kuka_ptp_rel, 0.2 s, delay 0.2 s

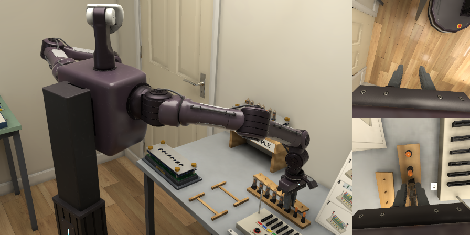R joints 87 69 -120 65 -60 12 16, 445 -565 846, 0 0 -100, -96 27 0, 20. L joints 120 71 -132 105 -74 5 -148, 427 391 963, 0 0 -100, -100 -1 0, 36. Torso joints 780. Base. Camera -716 -944 1741, 70 57 -42, 63 -77 1

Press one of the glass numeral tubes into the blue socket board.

R: PTP_REL {A1 1.11, A2 0.83, A3 0.26, A4 1.06, A5 -1.18, A6 -0.59, A7 -0.17}
R: GRIP(7.7)
L: PTP_REL {A1 0.03, A2 0.06, A3 0.00, A4 0.05, A5 -0.02, A6 -0.03, A7 -0.01}
